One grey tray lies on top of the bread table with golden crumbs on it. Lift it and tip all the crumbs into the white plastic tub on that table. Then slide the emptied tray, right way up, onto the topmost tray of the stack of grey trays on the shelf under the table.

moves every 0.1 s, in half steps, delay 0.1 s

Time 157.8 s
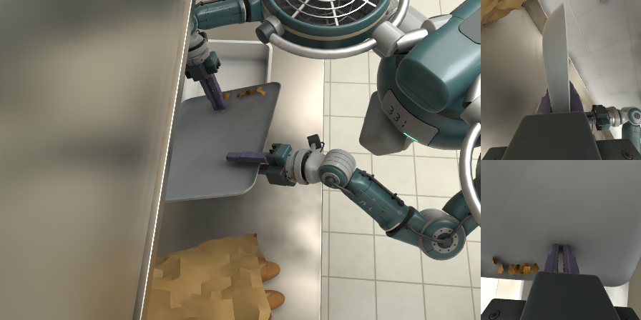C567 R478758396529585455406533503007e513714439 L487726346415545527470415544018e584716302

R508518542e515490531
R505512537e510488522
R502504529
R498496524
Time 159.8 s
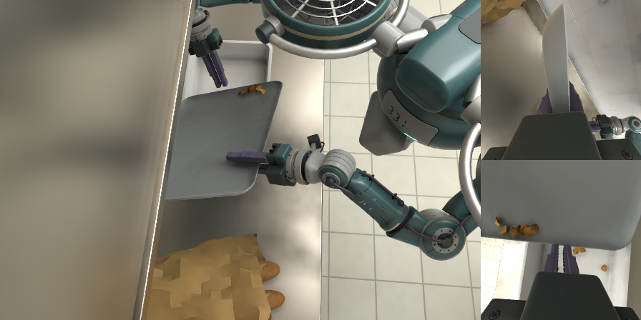C567 R478758414528585455406533503007e517709447 L487726346415544528470415543018e584716302

hold
hold
hold
hold
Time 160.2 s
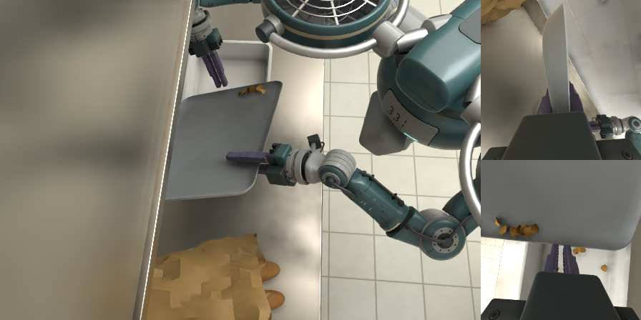C567 R478758413528585455406533503007e517709447 L487726346415544528470415543018e584716302

hold
R498486475503500501500 L480504499504500505500
R495474451504500505500 L463512498507498508500
R495466438504498505500 L454516497507496508500
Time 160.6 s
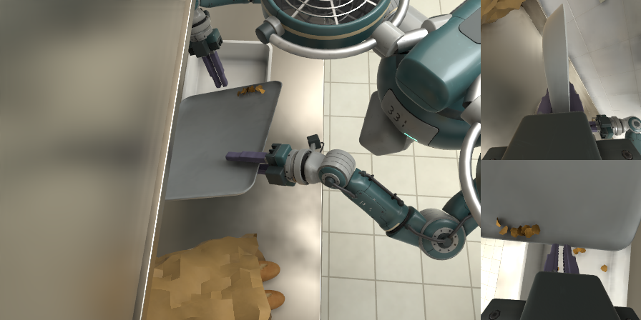C567 R478757412528585456406533503007e516709447 L486726346414543528471414543018e584716303

R498472441504498505500 L457514498507496508500
R504502452 L471508497
R511532471 Le494494502
R514540503
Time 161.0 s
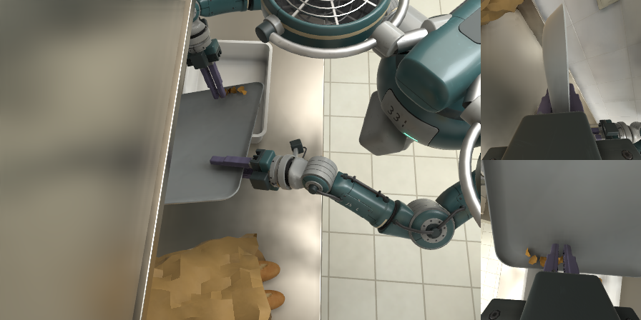C567 R478752400525587459404529503007e514710444 L478729345412538527474412539018e581717308

R509528531
R503514539
R503504531
R501496525
